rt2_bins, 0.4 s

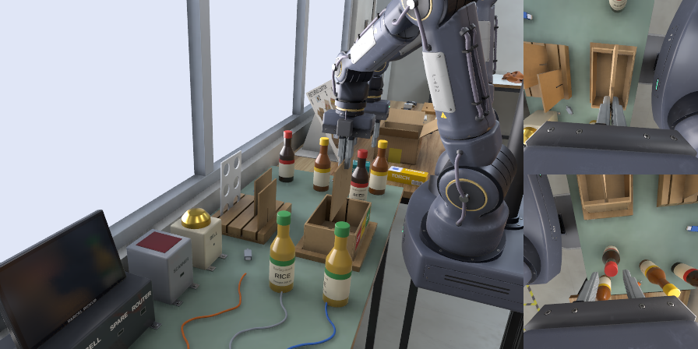R 329 -176 200, 0 0 -100, 100 0 0, 44. L 331 63 212, 0 0 -100, -100 1 0, 3. Base. Camera 134 1017 555, 37 -85 -37, -92 -40 2

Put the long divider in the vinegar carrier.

0 128 128 128 128 128 128 154 127 128 125 128 128 128 255 128 128 128
